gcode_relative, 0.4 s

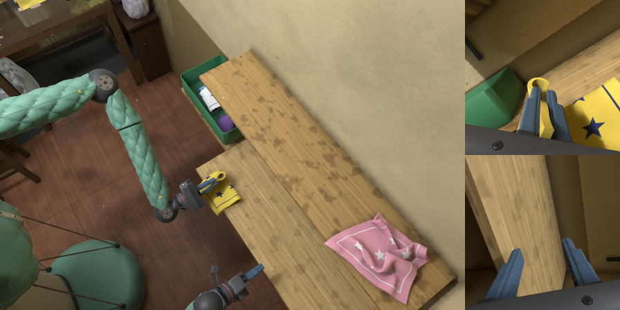R 728 -470 865, 95 4 -31, 31 1 95, 50. L 774 -109 863, 100 0 0, 0 -70 -72, 7. Base. Camera 595 -554 2079, 23 37 -90, 84 -55 -2

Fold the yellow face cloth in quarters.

T1 G91 G1 X-0.1 Y0.1 Z0.1
T2 G91 G1 X0.0 Y-20.1 Z-8.0 A11.5 B0.5 C-0.1 S6.7
